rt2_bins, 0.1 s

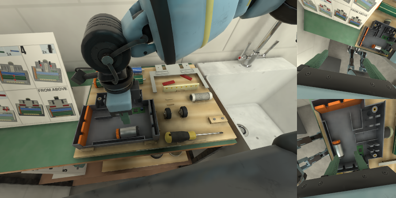R 393 11 110, 0 1 -100, 100 -7 0, 47. L 357 278 311, 0 0 -100, 0 -100 0, 110. Base. Head -12 52. Camera 199 -16 411, 60 -13 -79, -21 -98 0

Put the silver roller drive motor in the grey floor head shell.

0 122 126 123 128 128 130 147 128 128 128 128 128 128 0 128 128 128 128 128
